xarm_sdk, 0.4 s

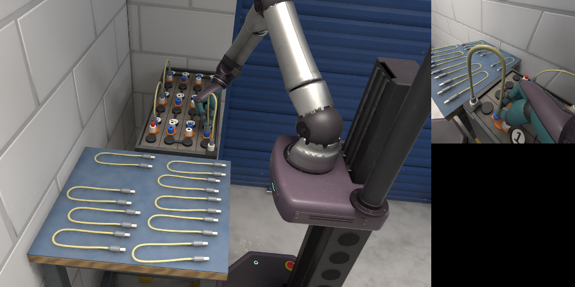R 351 -289 73, -15 41 -90, 94 34 0, 0, tips 15 37 125, 17 53 126, 7 45 62, -10 42 56, -22 41 51. Base. Camera 331 764 792, -1 -79 -61, -99 -5 9
arm.set_servo_cartesian([351.2, -289.1, 72.8, 179.8, -25.6, 110.2])
arm.set_gripper_position(0)
arm.move_thumb(15.2, 36.8, 125.3)
arm.move_index(17.0, 53.3, 126.1)
arm.move_middle(6.7, 44.6, 62.5)
arm.move_ring(-9.9, 42.2, 56.1)
arm.move_little(-21.6, 41.4, 50.9)
base.move(0.0, 0.0, 0.0)

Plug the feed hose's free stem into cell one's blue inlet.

arm.set_servo_cartesian([358.4, -298.3, 88.7, 180.9, -23.9, 107.5])
arm.set_gripper_position(2)
arm.move_thumb(15.7, 45.9, 120.8)
arm.move_index(17.5, 45.8, 122.1)
arm.move_middle(6.7, 44.1, 67.0)
arm.move_ring(-9.9, 42.3, 58.6)
arm.move_little(-21.1, 40.4, 53.8)
